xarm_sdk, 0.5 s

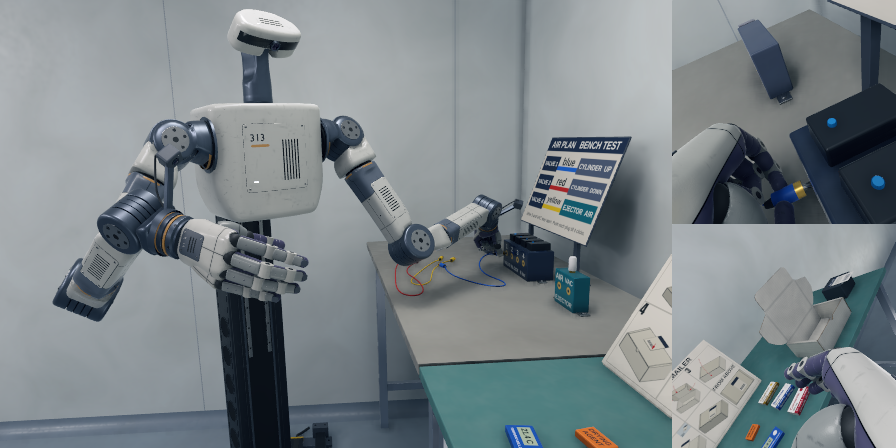R 588 -221 294, 22 93 -31, 97 -24 -3, 96, tips 15 -12 123, 21 106 124, 4 106 125, -13 107 122, -28 104 102. L 160 771 38, 17 27 -95, 84 -55 0, 1, tips 17 -35 105, 19 -57 107, 6 -45 63, -10 -43 56, -22 -42 51. Base. Camera 1140 -497 442, -83 53 -18, 55 83 -4
right.set_servo_cartesian([587.8, -220.5, 294.2, -174.2, -72.1, 70.4])
right.set_gripper_position(850)
right.move_thumb(14.9, -12.0, 123.1)
right.move_index(21.1, 105.6, 124.2)
right.move_middle(3.9, 106.3, 125.3)
right.move_ring(-12.6, 106.7, 121.6)
right.move_little(-28.1, 104.4, 102.2)
left.set_servo_cartesian([160.1, 770.6, 38.1, -179.8, -18.5, 56.6])
left.set_gripper_position(9)
left.move_thumb(16.6, -34.9, 105.1)
left.move_index(18.5, -57.2, 107.1)
left.move_middle(6.4, -44.7, 62.5)
left.move_ring(-10.0, -43.4, 55.8)
left.move_little(-21.9, -42.0, 50.9)
base.move(0.0, 0.0, 0.0)

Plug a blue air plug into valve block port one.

right.set_servo_cartesian([588.3, -219.8, 294.0, -174.2, -72.0, 70.3])
left.set_servo_cartesian([166.6, 778.5, 38.0, -179.8, -18.5, 56.5])
left.set_gripper_position(0)
left.move_thumb(20.5, -53.9, 95.1)
left.move_index(22.5, -37.2, 93.1)
left.move_middle(6.4, -44.8, 62.6)
left.move_ring(-10.1, -43.6, 55.5)
left.move_little(-21.5, -42.0, 51.1)
